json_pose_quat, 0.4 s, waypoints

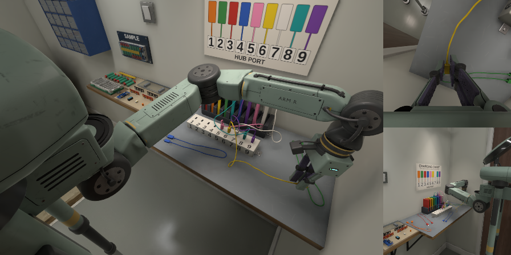R 558 -398 80, -5 11 -99, 90 44 0, 12. Base. Camera 168 -330 534, 58 47 -66, 60 -80 -4
{"arm": {"position": [0.558, -0.398, 0.080], "rotation": [0.051, -0.526, -0.848, -0.031], "gripper": 0.012}, "base": [0.000, 0.000, 0.000]}

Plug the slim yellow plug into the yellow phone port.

{"arm": {"position": [0.592, -0.360, 0.110], "rotation": [0.111, -0.214, -0.970, -0.021], "gripper": 0.009}}
